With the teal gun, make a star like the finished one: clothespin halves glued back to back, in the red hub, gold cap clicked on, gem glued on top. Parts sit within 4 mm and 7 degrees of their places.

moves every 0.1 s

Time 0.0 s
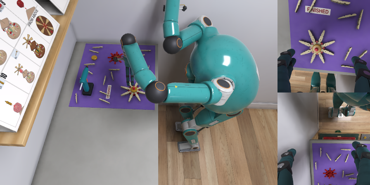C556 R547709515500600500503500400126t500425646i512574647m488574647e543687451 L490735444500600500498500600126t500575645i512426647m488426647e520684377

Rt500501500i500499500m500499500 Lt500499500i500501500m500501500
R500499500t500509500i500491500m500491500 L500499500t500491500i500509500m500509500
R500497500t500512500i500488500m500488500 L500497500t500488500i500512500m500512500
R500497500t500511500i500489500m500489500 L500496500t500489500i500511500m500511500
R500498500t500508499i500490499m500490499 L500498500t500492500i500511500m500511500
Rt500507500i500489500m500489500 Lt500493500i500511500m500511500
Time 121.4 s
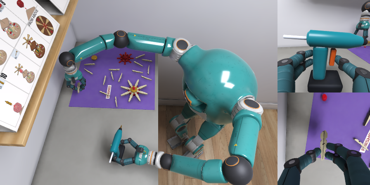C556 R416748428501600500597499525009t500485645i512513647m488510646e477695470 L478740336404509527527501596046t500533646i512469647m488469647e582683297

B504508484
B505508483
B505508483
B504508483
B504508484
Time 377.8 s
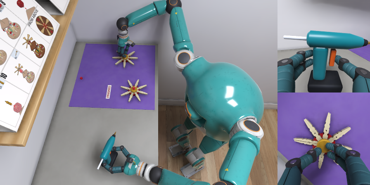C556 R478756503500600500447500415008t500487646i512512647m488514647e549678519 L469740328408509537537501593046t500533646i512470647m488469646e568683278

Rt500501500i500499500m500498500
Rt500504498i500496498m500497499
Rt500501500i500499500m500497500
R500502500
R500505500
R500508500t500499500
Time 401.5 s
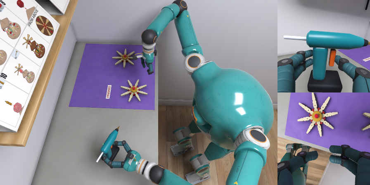C556 R514733449500600500465500594022t500480629i512519631m488519631e556678511 L471730331412509546546501589046t500532646i512469647m488469647e571682268

B490535462
B491535463
B491533465
B492529468
B493525472
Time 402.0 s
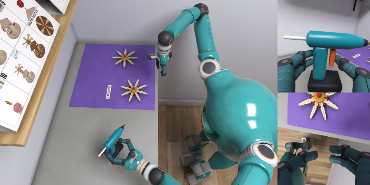C556 R535733446500600500479500598022t500480629i512519631m488519631e583678503 L474730336419509558559501581046t500532646i512469647m488469647e565682259

B495520478
B496514485
B498508492
B498504493
B493506482
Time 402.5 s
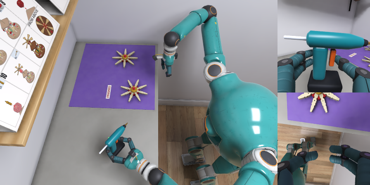C556 R541733445500600500484500599022t500480629i512519631m488519631e593678498 L475730339422509562563501578046t500532646i512469647m488469647e562682256

B486511465
B481517449
R503498499500500501500 B477522439
B477523437
R500500499 B479520443
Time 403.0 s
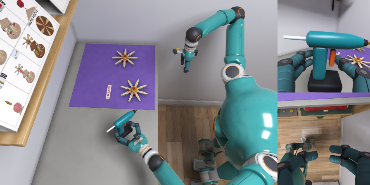C556 R570732453500600500504500600022t500480629i512519631m488519631e629677495 L484730361436509577577501564046t500532646i512469647m488469647e553682263

B483516455
B489510471
B496503487
B498497487
B495493472
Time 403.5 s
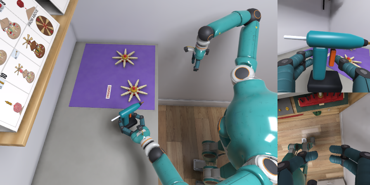C556 R583733456500600500514500599022t500480629i512519631m488519631e648677491 L489730373444509582583500556046t500532646i512469647m488469647e548682268

B490490454
B486488442
B485487437
B486488441
B489490450
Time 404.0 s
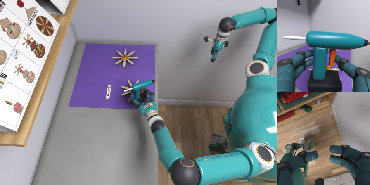C556 R611733471500600500532500595022t500480629i512519631m488519631e683677492 L502730408461509592592501539046t500532646i512469647m488469647e539682295

B493493465
B497497484
B501496492
B504490485
B506482471
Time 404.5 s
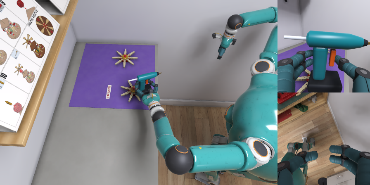C556 R622732476500600500540500592022t500480629i512519631m488519631e696677492 L508730422469509595595500532046t500532646i512469647m488469647e536682307

B507475460
B509470453
B509468450
B509468450
B508471454
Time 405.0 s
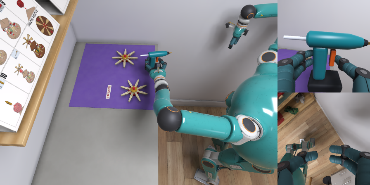C556 R647733499500600500557500582022t500480629i512519631m488519631e720677499 L525730467487509599599501513046t500532646i512469647m488469647e531682344

B507477463
B505484474
B503492486
hold
hold
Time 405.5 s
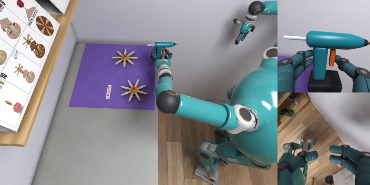C556 R657733505500600500562500578022t500480629i512519631m488519631e732677501 L533730482494509599600501506046t500532646i512469647m488469647e531681363

hold
hold
hold
L489500495500495500500
L475501489499490499500
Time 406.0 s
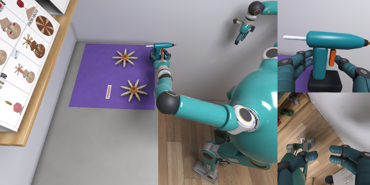C556 R657733505500600500562500578022t500480629i512519631m488519631e732677501 L530730480489509599599501511046t500532646i512469647m488469647e531681362

L462502484499486499500
L454502481499482499500e499502487
L449503478500479499500e498504486
L447503477500478499500e498505489
L446503478500478499500e499502494
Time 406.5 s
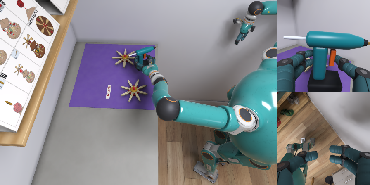C556 R656733505500600500562500578022t500480629i512519631m488519631e732677501 L506732470459511590591499542046t500532646i512469647m488469647e530682356

L446504478499478499500
L446503478500478499500e498506500
L446502479500478500500e497509502
L445504478500478500500e498506508
L446503479501479500500
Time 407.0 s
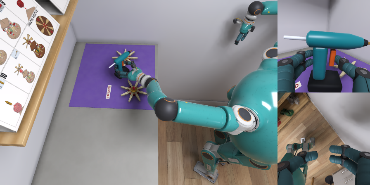C556 R656733505500600500562500578022t500480629i512519631m488519631e732677501 L473734455424512564564499577046t500532646i512469647m488469647e529685357

L447503479501479500500
L446504479501478500500
L446503480501478500500
L447504479501478500500
L449503480501479501500
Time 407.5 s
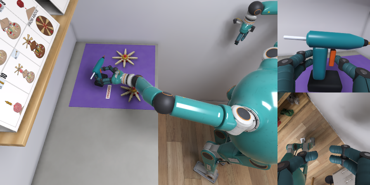C556 R657733505500600500562500578022t500480629i512519631m488519631e732677501 L446737444406511533533498595046t500532646i512469647m488469647e528691368

L452504482501480501500
L463504487501484501500
L474506491501488500500
L484512494501493500500
L491517497
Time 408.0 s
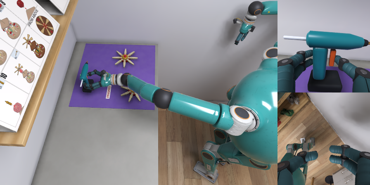C556 R657733505500600500562500578022t500480629i512519631m488519631e732677501 L427742436401510507506497600046t500532646i512469647m488469647e529702381

L496516499
L499511500
L500508500
L501507500
hold
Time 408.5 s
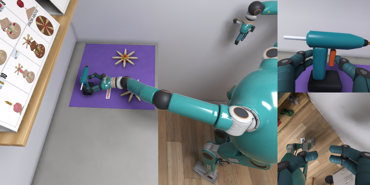C556 R657733505500600500562500578022t500480629i512519631m488519631e732677501 L426747436401510507507497600046t500532646i512469647m488469647e530708383

L500501500t500496499i500504499m500503499
Lt500499500i500501500m500501500
Lt500501500i500499500m500499500
Lt500502500i500498500m500498500
Lt500502500i500497500m500497500
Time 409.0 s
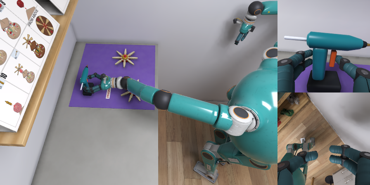C556 R657733505500600500562500578022t500480629i512519631m488519631e732677501 L426747436401509507507497600051t500535646i512467647m488467647e530708383

Lt500503500i500496500m500496500
Lt500511500i500488500m500489500
Lt500511500i500488500m500489500
Li500491499
hold
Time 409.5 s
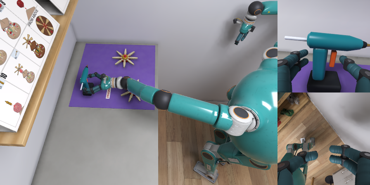C556 R657733505500600500562500578022t500480629i512519631m488519631e732677501 L426747436401509507507497600073t500546646i512455647m488455647e530708383

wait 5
L500500499
hold
hold
hold
L511498500
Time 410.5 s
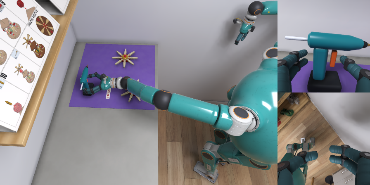C556 R657733505500600500562500578022t500480629i512519631m488519631e732677501 L426747435401509507507497600075t500547646i512454646m488455647e530708383

L523494499e498478489
L529487497
L531479497
L533466497
L534455497
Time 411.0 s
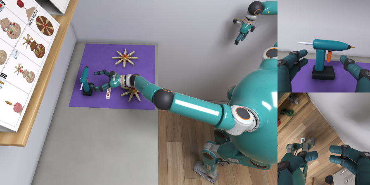C556 R657733505500600500562500578022t500480629i512519631m488519631e732677501 L442738434401509507507497600075t500547646i512454646m488455647e529693374

L534451497
L532455498
L523466499
L514479499
L506490499
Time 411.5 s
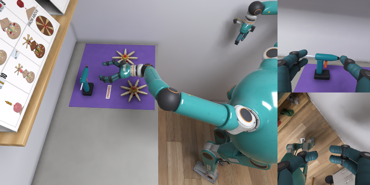C556 R657733505500600500562500578022t500480629i512519631m488519631e732677501 L455719434401510507507497600075t500547646i512454646m488455647e532679365

hold
hold
hold
hold
hold
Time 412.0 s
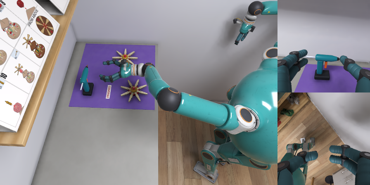C556 R657733505500600500562500578022t500480629i512519631m488519631e732677501 L456717433401510507507497600075t500547646i512454646m488455647e532679365

hold
hold
hold
hold
hold
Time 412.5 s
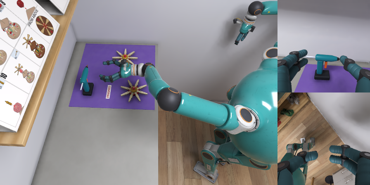C556 R657733505500600500562500578022t500480629i512519631m488519631e732677501 L456717433401510507507497600075t500547646i512454646m488455647e532679365

done
